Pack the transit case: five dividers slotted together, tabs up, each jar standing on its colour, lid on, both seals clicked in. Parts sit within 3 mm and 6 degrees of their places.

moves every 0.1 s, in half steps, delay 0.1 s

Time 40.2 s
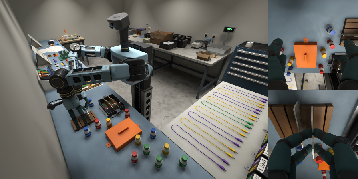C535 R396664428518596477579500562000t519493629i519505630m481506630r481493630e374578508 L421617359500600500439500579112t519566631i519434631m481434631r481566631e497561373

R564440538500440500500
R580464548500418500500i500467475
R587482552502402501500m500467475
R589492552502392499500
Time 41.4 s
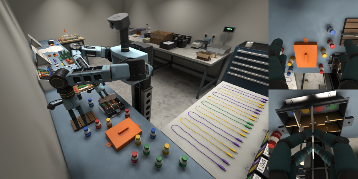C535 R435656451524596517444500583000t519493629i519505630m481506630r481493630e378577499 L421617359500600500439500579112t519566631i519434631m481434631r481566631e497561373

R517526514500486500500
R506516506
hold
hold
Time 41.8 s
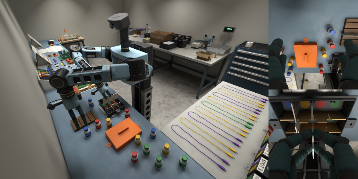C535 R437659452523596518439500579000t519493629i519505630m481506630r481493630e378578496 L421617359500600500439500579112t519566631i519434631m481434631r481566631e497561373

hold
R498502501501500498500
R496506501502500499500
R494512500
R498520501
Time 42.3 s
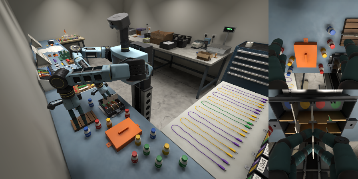C535 R437660452524595519439499579000t519493629i519505630m481506630r481493630e378579496 L421617359500600500439500579112t519566631i519434631m481434631r481566631e497561373

R500530500
R502538501
R501542502500500500500
R499544502
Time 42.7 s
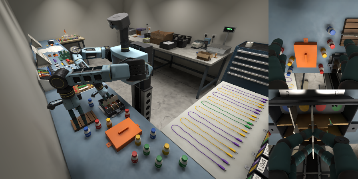C535 R437665452524595520439499579000t519493629i519505630m481506630r481493630e378581495 L421617359500600500439500579112t519566631i519434631m481434631r481566631e497561373

R501544502
R499544502
R501540504
R501536502
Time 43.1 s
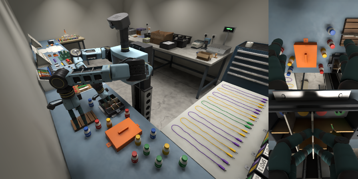C535 R437673452524595520439499579000t519493629i519505630m481506630r481493630e379586493 L421617359500600500439500579112t519566631i519434631m481434631r481566631e497561373

R501526502
R501516502
R499508502
hold
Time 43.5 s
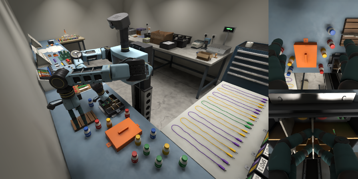C535 R437676452524595520439499579000t519493629i519505630m481506630r481493630e379588492 L421617359500600500439500579112t519566631i519434631m481434631r481566631e497561373

hold
hold
R501498502t500511495i500481490m500481490r500519490 L524508503500498500500t500488500i500512500m500512500r500488500
R501496502t500501500i500501500m500499500r500499500 L550516501500496500500
R501490502t500498500i500502500m500502500r500498500 L590530500500490500500t500489500i500511500m500511500r500489500e587528475
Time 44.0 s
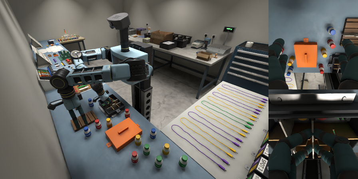C535 R436676452524595520439499579000t519493630i519506630m481506630r481493630e379588492 L423617359500600500438500579103t519559632i519440632m481440632r481560632e498561373

R501482502t500496500i500504500m500504500r500496500 L621540500500486500500t500489499i500511499m500510499r500489499e615544473
R501464502500502500500t500492500i500510500m500510500r500492500 L644550500501480498500t500489500i500511500m500511500r500489500e637564475
R499446502500506500500t500490501i500510500m500510500r500492500 L655554500501476498500t500489500i500511500m500511500r500489500e645580486
R496432499500516500500t500495501i500507500m500507500 L659556499501470498500t500488500i500512500m500512500r500488500
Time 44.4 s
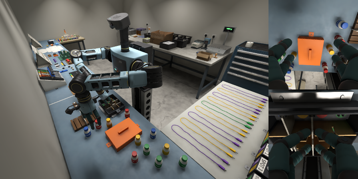C535 R437672452524595519439499580014t519484630i519515631m481515631r481485631e379586494 L445625359499600500431500572073t519544631i519455631m481454631r481545631e521570368

R487430496500528500500 L659556499501468498500t500488500i500511500m500511500r500489500
R466442481500544500500 L659556501501466498500t500489500i500511500m500511500r500489500
R440458469500556500500 L659558501501464498500t500495500i500505500m500506500r500495500
R418476454500572500500e485484543 L659558501501462498500t500497500i500505500m500505500r500495500e626624574
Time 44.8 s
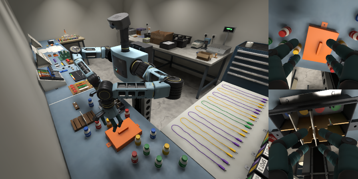C535 R434663450527595515453499588019t519483631i519518631m481518631r481482631e377581498 L467633358499600500420499560049t519531631i519466631m481466631r481534631e540583371

R404488445500586500500t500499500 L661558499501462498500i500502500m500502500r500498500e619612597
R401496442499596502500 L661558499501462496500t500492498i500512498m500511498r500488498e608584611
R399498442499600502500 L664558498499462496500t500499500i500503500m500503500r500497500e600554623
R398498444499600502500 L664558498499464496500m500501500e592518629
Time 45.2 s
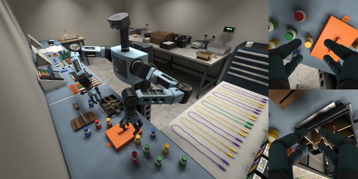C535 R419660441531595501498499600020t519482631i519518631m481518631r481482631e375579505 L492643358498600500410498543038t519526630i519473631m481472631r481527631e560602385

R397500441499600502500 L666556499499464496500e579504631
R395502440499598502500 L666556499499468496500e563500628
R395508439499594504500 L664558498499470496500e549490620
R406516444499580504500 L654562497501474498500e537482605
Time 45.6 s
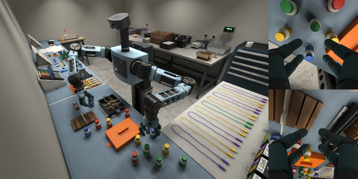C535 R400661429525595484557499582020t519482631i519518631m481518631r481482631e374579508 L521653357499600500403499523041t519529631i519471631m481471631r481529631e575606411

R422528453499562504500 L640564499501478498500e524482585
R449540470498540501500 L607560499499484498500
R471546485499522502500 L573554501e508486534
R491536495499510502500 L537536503e503488511
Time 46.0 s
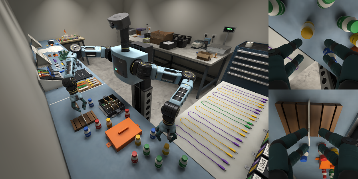C535 R390665423519596478577499564020t519482631i519518631m481518631r481482631e375580505 L539662356499600500401499513041t519529631i519471631m481471631r481529631e578604421

R498520499
R501508502
hold
hold
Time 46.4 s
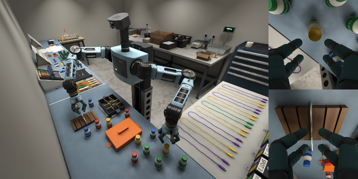C535 R389669422518596477579500561020t519482631i519518631m481518631r481482631e375582503 L542666356500600500401500512041t519529631i519471631m481471631r481529631e579602423

hold
R498518499498500499500t500502500i500499500m500498500r500502500
R494536498t500505500i500496500m500496500r500504500
R494542498m500496500
R498534501t500505500i500496500m500496500r500504500
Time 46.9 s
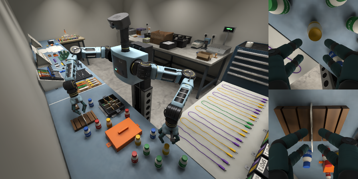C535 R389672422518596477579500562015t519485631i519516631m481516631r481484631e375585502 L542666356500600500401500512041t519529631i519471631m481471631r481529631e579602423

R499520502t500505500i500496500m500496500r500504500
R501512502t500505500i500496500m500496500r500504500
Rt500505500i500496500m500496500r500504500
Rt500505500i500496500m500496500r500504500
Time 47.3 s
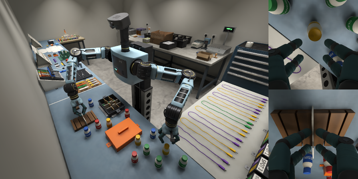C535 R389676422518596477579500562004t519491631i519511631m481511631r481489631e375587502 L542666356500600500401500512041t519529631i519471631m481471631r481529631e579602423

Rt500504500i500496500m500496500r500504500
R499494502t500499500i500498500m500501500r500504500
R501476502i500501500m500501500r500504500
R501452502t500511495i500486493m500485493r500513494
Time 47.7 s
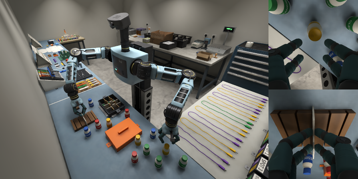C535 R389676422518596477579500562001t519492632i519509631m481510631r481492631e375586502 L542666356500600500401500512041t519529631i519471631m481471631r481529631e579602423

R503420505t500521489i500473483m500471483r500525483
R507396511500498500500t500525484i500464474m500464474r500533474
R523398526500484500500
R541412542500466500500
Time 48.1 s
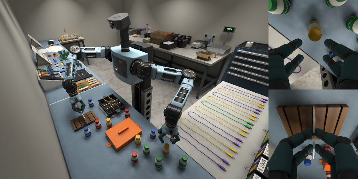C535 R389664422518596476579500562000t519496630i519508630m481508630r481495630e375579506 L542666356500600500401500512041t519529631i519471631m481471631r481529631e579602423

R562442563501440498500t500523486
R577466576501418498500
R585484585502402499500e494500527
R587494585502392501500e497500516
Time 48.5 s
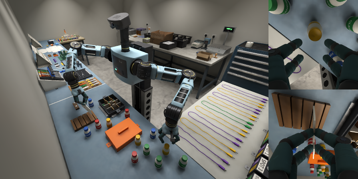C535 R397654430523595482560501580000t519496630i519508630m481507630r481495630e374576512 L542666356500600500401500512041t519529631i519471631m481471631r481529631e579602423

R589498586502388501500
R589500586501386498500
R590500588501386498500
R592502589501390498500
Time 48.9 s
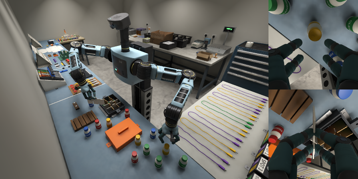C535 R411653443528596498505501600000t519496630i519508630m481507630r481495630e373576514 L542666356500600500401500512041t519529631i519471631m481471631r481529631e579602423

R588506588502402499500
R582514580502418499500e506496473
R561526561502442499500e504504474
R538534539501464498500
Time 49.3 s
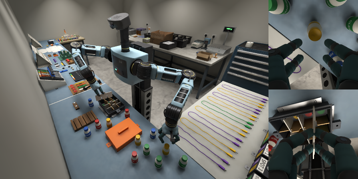C535 R425654457525596514452500587000t519496630i519508630m481507630r481495630e374577511 L542666356500600500401500512041t519529631i519471631m481471631r481529631e579602423

R517530520
R507518511
hold
hold
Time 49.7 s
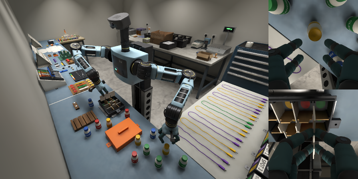C535 R430659462523596518438500579000t519496630i519508630m481507630r481495630e374578509 L542666356500600500401500512041t519529631i519471631m481471631r481529631e579602423

hold
hold
R498500499502498501500
R495502496502496499500
R497504495
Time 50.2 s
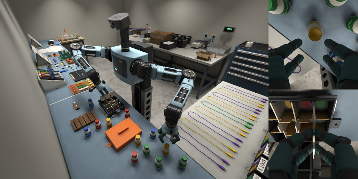C535 R430659462523595519438500578000t519496630i519508630m481507630r481495630e374578508 L542666356500600500401500512041t519529631i519471631m481471631r481529631e579602423

R499508498
R500514500
R499522504
R501536504
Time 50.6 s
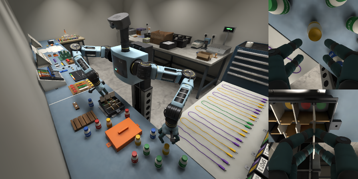C535 R429661461524595520437499578000t519496630i519508630m481507630r481495630e374580507 L542666356500600500401500512041t519529631i519471631m481471631r481529631e579602423

R499550504499500502500
R501562502
R499564502
R501556502
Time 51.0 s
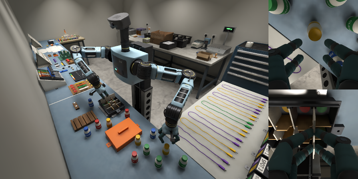C535 R429668461523595520437499578000t519496630i519508630m481507630r481495630e374583505 L542666356500600500401500512041t519529631i519471631m481471631r481529631e579602423

R499542502
R499528502
R499516502
hold
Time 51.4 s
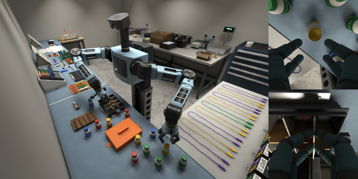C535 R429676461523595520437499578000t519496630i519508630m481507630r481495630e374587503 L542666356500600500401500512041t519529631i519471631m481471631r481529631e579602423

hold
hold
R501500502
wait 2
R499498502t500512494i500480489m500481489r500518490 L495516494t500495500i500505500m500505500r500495500
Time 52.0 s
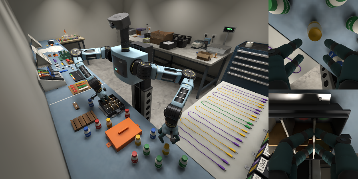C535 R429677461523595520437499578000t519496630i519508630m481507630r481495630e374588503 L542666356500600500401500512041t519529631i519471631m481471631r481529631e579602423

R499496502t499500500i500501500m500499500r500499500 L493530489
R499490502t500498500i500502500m500502500r500498500 L493536489t500495500i500506500m500505500r500494500
R501482502t500496500i500504500m500504500r500496500 L495530494500500500500t500495500i500506500m500505500r500494500
R501460502t500490500i500508500m500509500r500492500 L498518499t500495500i500506500m500505500r500494500
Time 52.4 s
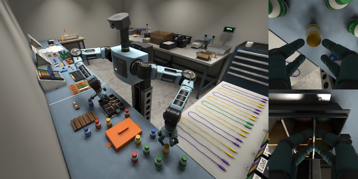C535 R429676461523595520437499578001t519493631i519511631m481510631r481492631e374587503 L541670355500600500401500512031t519523631i519477631m481476631r481523631e578602421

R501438504t500490500i500508500m500509500r500491500e500460515 L499510502t500495500i500506500m500505500r500494500
R498416506497500503500t500493500i500504500m500505500 L501504502t500499500i500501500m500505500r500494500
R491406508494500506500m500501500 Lm500505500r500494500
R469416520493500510500 Lm500505500r500494500
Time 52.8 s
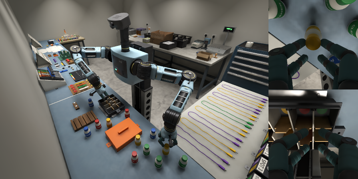C535 R429664461521596518437499578018t519483631i519517631m481517631r481483631e374580506 L541672355500600500401500512026t519521632i519479632m481483631r481516631e578603420

R439438536490502512500 Lm500505500r500494500
R401464555489502515500 Lm500505500r500494499
R371484571486502519500 Lm500505500r500494499
R354494579483502520500 Lm500505500r500495500
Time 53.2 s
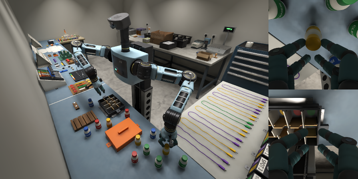C535 R416656468514598512438500578018t519483631i519517631m481517631r481483631e372575524 L541672354500600500401500512026t519521632i519478632m481489631r481509631e578603420

R349498583483500522500 Lm500505500r500496500
R351500582485500521500 Lm500505500r500497500
R359500578488500519500 Lt500498499i500503499m500501499r500499499
R381500566 Lt500494498i500509497m500506497r500494497
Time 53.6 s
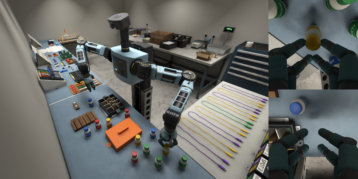C535 R394656479505600503438501579018t519483631i519517631m481517631r481483631e375578546 L541672355500600500401500512026t519521632i519478632m481492631r481506631e578603420

R409502551495500509500 Lt500490497i500515495m500512494r500488494
R444502533e519526539 Lt500488496i500519493m500515492r500485492
R471502518501500504500e509516519
hold
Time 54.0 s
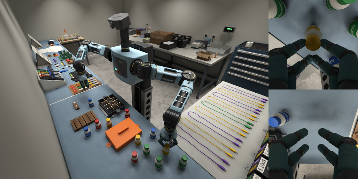C535 R380656486501600499438501579018t519483631i519517631m481517631r481483631e380584561 L541672355500600500401500512023t519519631i519480631m481493630r481505630e578603420

hold
hold
hold
L499480502
L499458502e502498507
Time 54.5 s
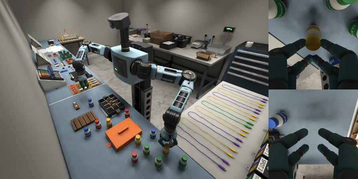C535 R379656487500600500438500579018t519483631i519517631m481517631r481483631e381585561 L541672355500600500401500512023t519519631i519480631m481494630r481505630e578602420

L499420502e503492509
L495392503e503490505
L473380506e500488492
L444390512e494492471
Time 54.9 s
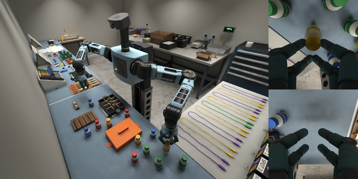C535 R379656487500600500438500579018t519483631i519517631m481517631r481483631e381585561 L541662354500600500401500512023t519519631i519480631m481494630r481505630e579601421

L403420516e487494446
L370450521e480492423
L346476524e468490400
L335490527e456486386
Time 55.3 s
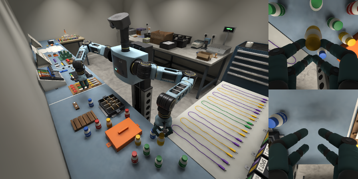C535 R379656487500600500438500579018t519483631i519517631m481517631r481483631e381585561 L528648356500600499401500512023t519519631i519480631m481494630r481505630e577600414

L331496532e441482377
L330498536e424478372
L331498544e409476374
L336498556
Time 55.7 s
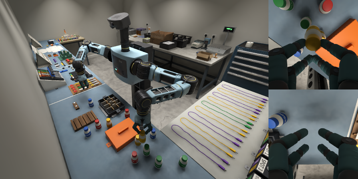C535 R379656487500600500438500579018t519483631i519517631m481517631r481483631e381585561 L502647360501600500401501512023t519519631i519480631m481494630r481505630e569597395

L344498573
L353498591
L364500609
L376500623
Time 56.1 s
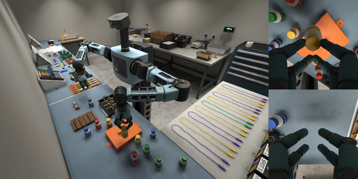C535 R379656487500600500438500579018t519483631i519517631m481517631r481483631e381585561 L473646372501600500401501512023t519519631i519480631m481494630r481505630e546592373

L392500639
L408500650e352472457
L423500656
L434498662
